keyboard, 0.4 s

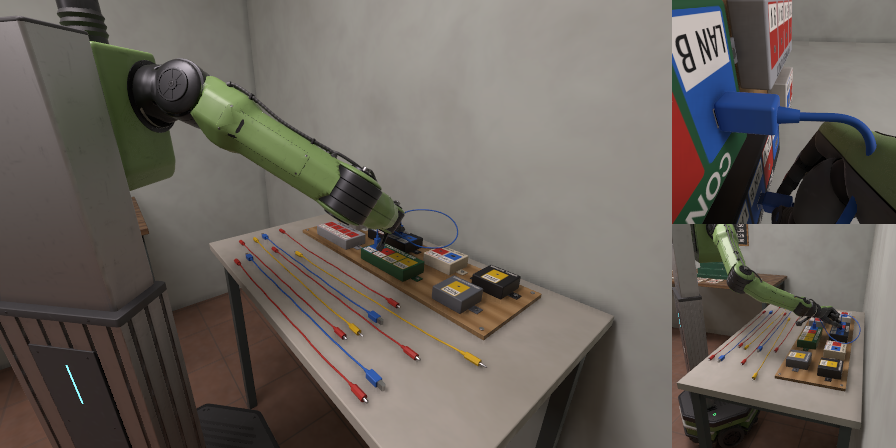R 198 385 959, 68 54 50, -53 -11 84, 0, tips 13 38 123, 16 61 125, 7 45 62, -10 38 59. Base. Camera 1258, -1 36 93, 100 2 0

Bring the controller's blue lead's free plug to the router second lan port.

> r7 w4 k1 e1 z6 thumb -3 -18 5 index -3 20 6
